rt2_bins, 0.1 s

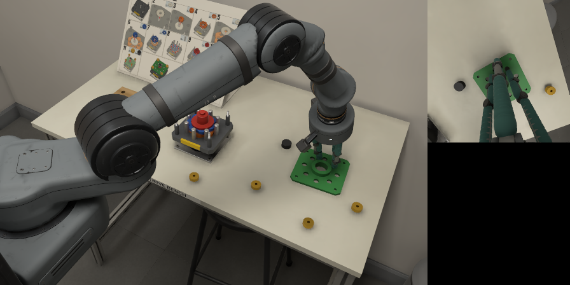R 652 -365 29, 33 -7 -94, 28 -95 17, 38. Base. Camera -147 -461 781, 63 36 -69, 49 -87 0

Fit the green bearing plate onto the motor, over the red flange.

0 125 128 132 129 133 128 124 128 128 128
